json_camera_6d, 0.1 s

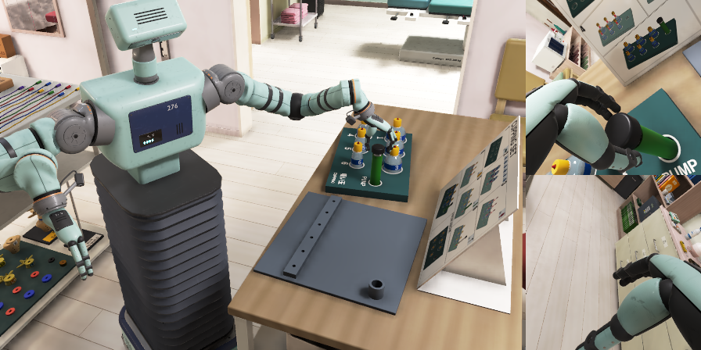R -380 175 1047, 3 84 53, 59 41 -69, 81, tips 13 -10 103, 18 89 104, 3 90 105. L 356 -84 1557, 3 84 54, -99 -4 10, 50, tips 12 -8 105, 20 -70 105, 5 -70 106. Base. Camera 925, -3 -85 -53
{"right": {"position": [-0.380, 0.175, 1.047], "rotation": [0.806, -0.339, 0.484, 0.590, 0.415, -0.692], "gripper": 0.081, "thumb": [0.013, -0.010, 0.103], "index": [0.018, 0.089, 0.104], "middle": [0.003, 0.090, 0.105]}, "left": {"position": [0.356, -0.084, 1.557], "rotation": [-0.107, 0.544, -0.833, -0.994, -0.036, 0.104], "gripper": 0.050, "thumb": [0.012, -0.008, 0.105], "index": [0.020, -0.070, 0.105], "middle": [0.005, -0.070, 0.106]}, "base": [0.000, 0.000, 0.000]}

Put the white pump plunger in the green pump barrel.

{"right": {"position": [-0.380, 0.176, 1.047], "rotation": [0.806, -0.339, 0.484, 0.590, 0.415, -0.692], "gripper": 0.081, "thumb": [0.013, -0.010, 0.103], "index": [0.018, 0.089, 0.104], "middle": [0.003, 0.090, 0.105]}, "left": {"position": [0.356, -0.088, 1.555], "rotation": [-0.107, 0.544, -0.833, -0.994, -0.036, 0.104], "gripper": 0.050, "thumb": [0.012, -0.007, 0.105], "index": [0.020, -0.071, 0.105], "middle": [0.005, -0.071, 0.106]}, "base": [0.000, 0.000, 0.000]}
